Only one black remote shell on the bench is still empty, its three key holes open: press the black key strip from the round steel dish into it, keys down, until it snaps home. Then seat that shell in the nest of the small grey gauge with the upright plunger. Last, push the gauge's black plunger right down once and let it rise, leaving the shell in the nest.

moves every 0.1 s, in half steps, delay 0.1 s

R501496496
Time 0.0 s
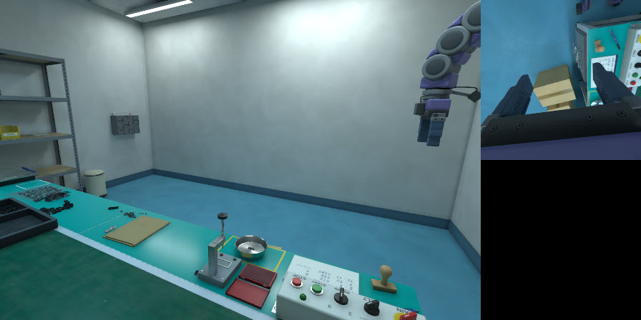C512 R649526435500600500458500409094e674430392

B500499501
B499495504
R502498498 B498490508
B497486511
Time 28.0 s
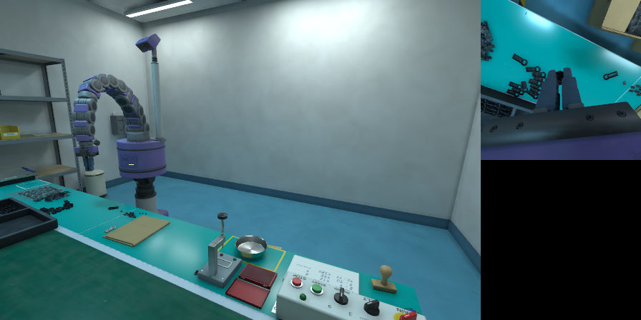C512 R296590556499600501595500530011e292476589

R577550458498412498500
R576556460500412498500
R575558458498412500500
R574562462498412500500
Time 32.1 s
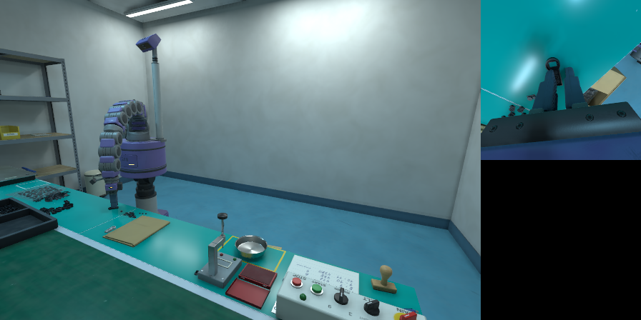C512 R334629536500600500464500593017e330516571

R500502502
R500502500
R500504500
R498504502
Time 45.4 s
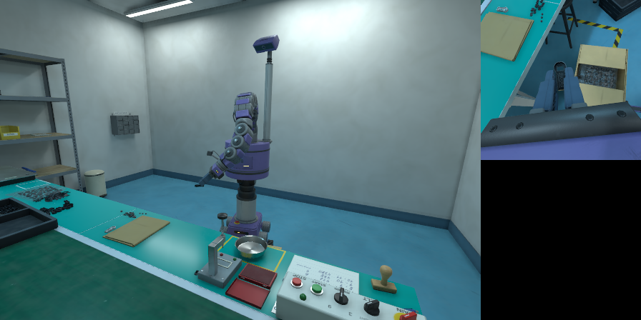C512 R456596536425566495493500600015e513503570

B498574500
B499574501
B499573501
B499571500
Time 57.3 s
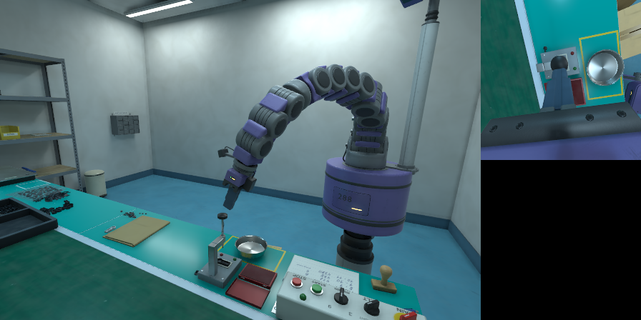C512 R488573420473595514546500589000e550483437

R474524511493498489500
R497522506
hold
hold
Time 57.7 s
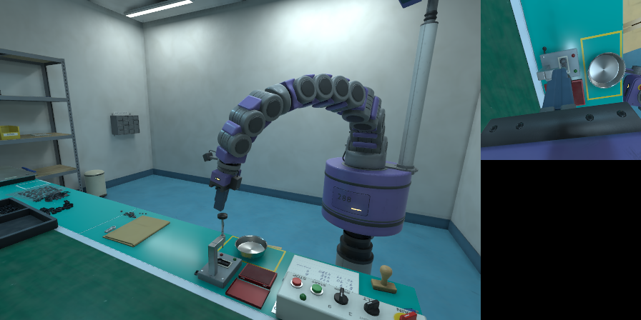C512 R484577422478597511545500589000e546487438

hold
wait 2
R502496498
hold
hold
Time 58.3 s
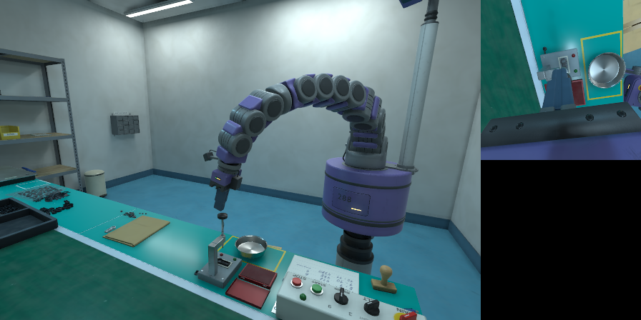C512 R484577421477597511545500589000e546487438

hold
R502508500
R502522500
R502532502
R504534503
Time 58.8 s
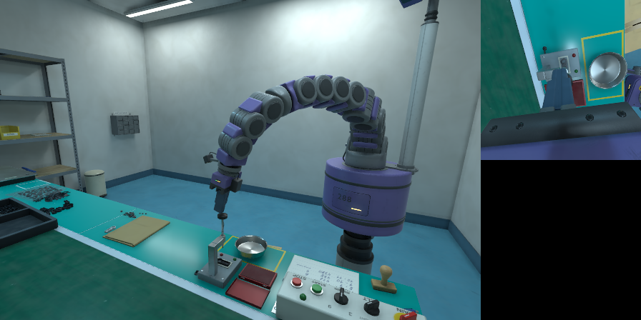C512 R484581421477597511545500589000e545490437

R504538503
R502538502
R502532502
R502524502
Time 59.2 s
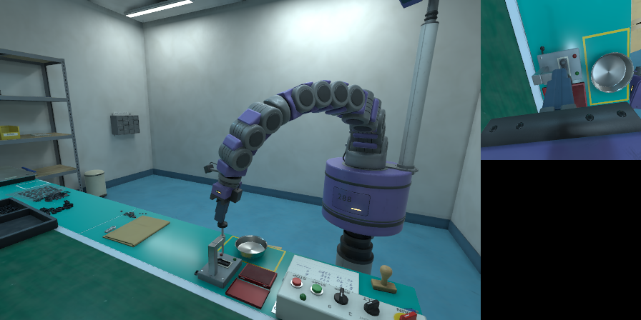C512 R484589421477597511545500589000e544496436

R502516502
R502510502
R502506502
hold
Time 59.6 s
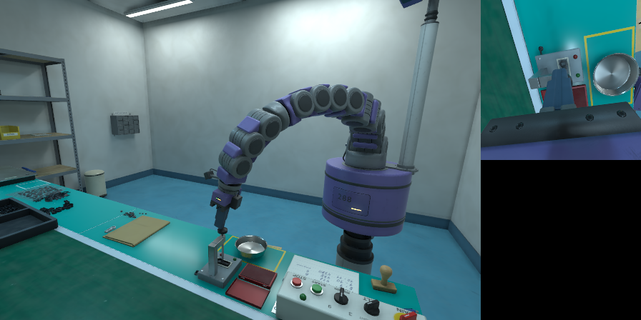C512 R484593421477597511545500589000e544498436

hold
hold
hold
R502500500
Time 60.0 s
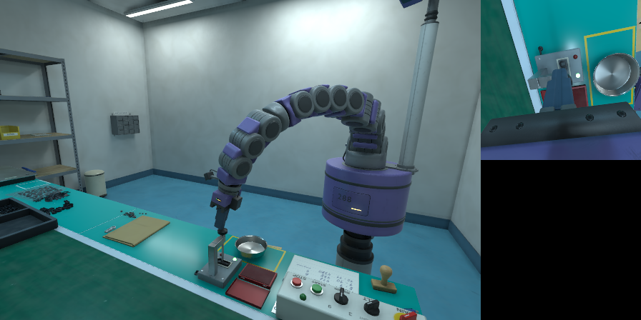C512 R484593421477597511545500589000e544498436

R502502500
R502504502
R502504502
R502504502
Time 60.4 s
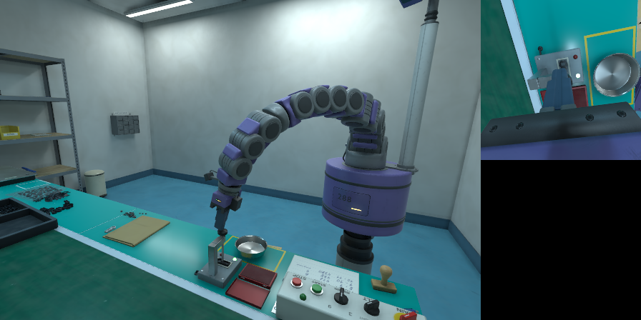C512 R484594421477597511545500589000e544499436

R502506500
R502498500
hold
hold
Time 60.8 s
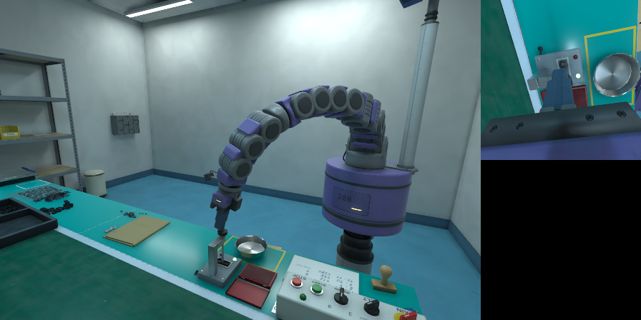C512 R484594421477597511545500589000e544499436

hold
hold
hold
R502482502
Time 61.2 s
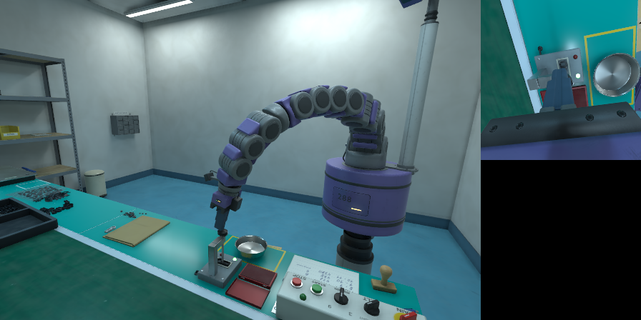C512 R484594421477597511545500589000e544499436

R502462502
R502442502
R502432502500500500540
R504430501500500500540
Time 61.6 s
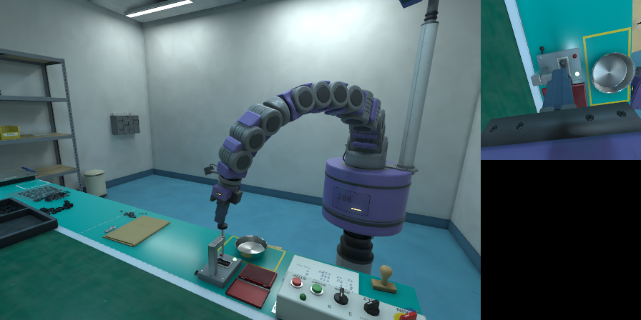C512 R485585421477597511545500589000e545490438

R509432495500500500540
R528442486500500500540
R547456478500500500536
R558464474
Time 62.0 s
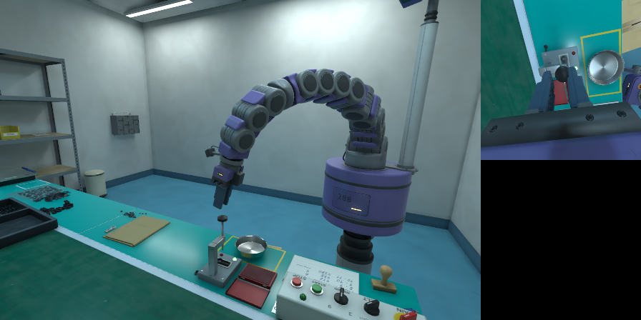C512 R489572419477597511545501589033e550480438

R558466472
R560470474
R558470474
R545474478
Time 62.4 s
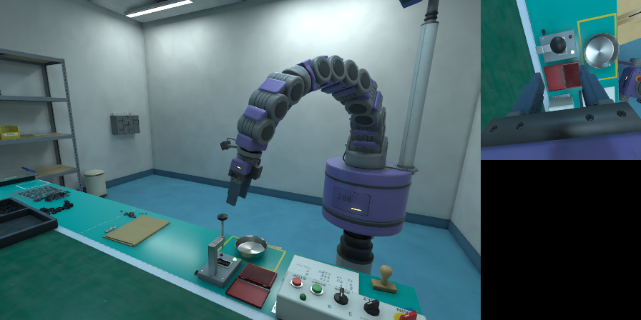C512 R501565413476597511545501589056e558471436

R532484486
R515492494
hold
hold
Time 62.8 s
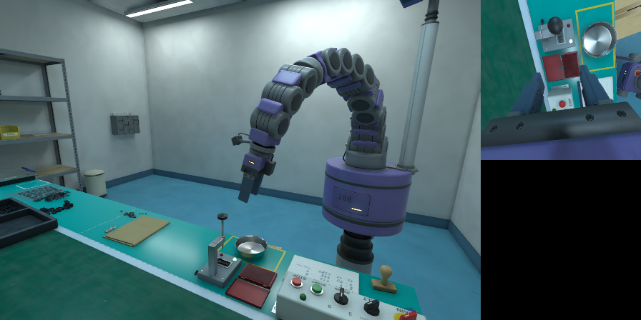C512 R507563410477597511545501589056e560469435

R502496500
hold
hold
hold
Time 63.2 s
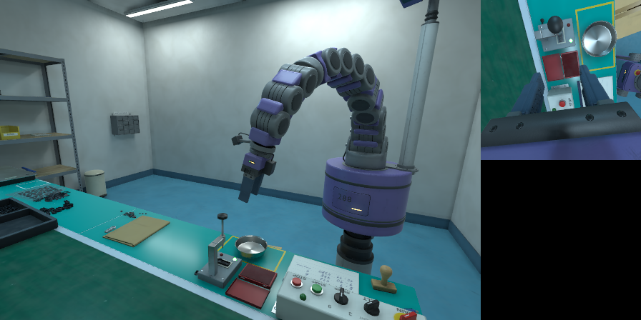C512 R507562410477597511545501589056e560469435

hold
hold
hold
hold
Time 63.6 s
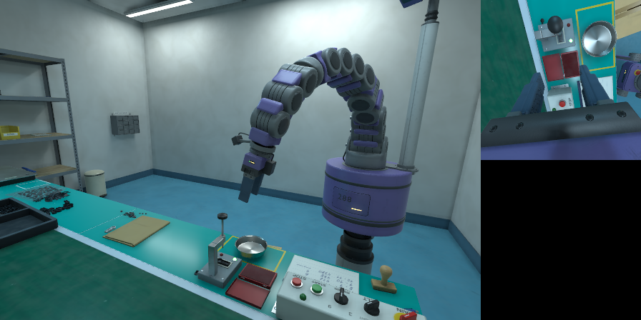C512 R507562410477597511545501589056e560469435

hold
hold
hold
hold
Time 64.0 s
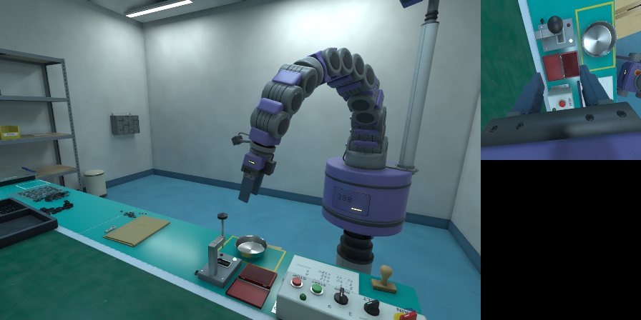C512 R507562410477597511545501589056e560469435

hold
hold
hold
hold
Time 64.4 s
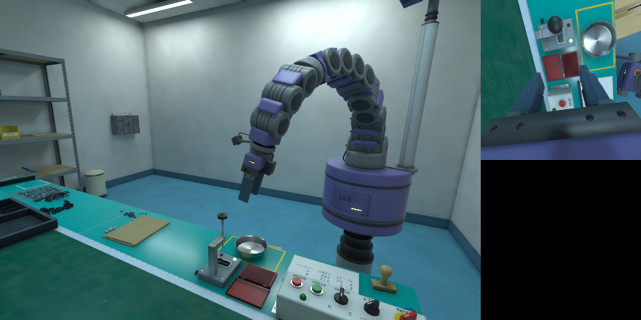C512 R507562410477597511545501589056e560469435

done
